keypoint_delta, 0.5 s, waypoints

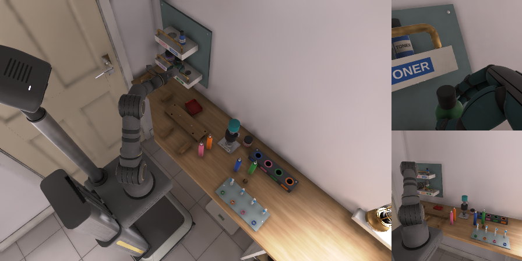R -94 917 963, 20 33 92, 95 -30 -9, 29, tips 13 17 104, 18 59 105, 3 59 105. Base. Camera 1223, 1 86 52, 100 -1 0

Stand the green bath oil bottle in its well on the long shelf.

R555501554504524484479540489t501516496i500490497m500493498 B500500500
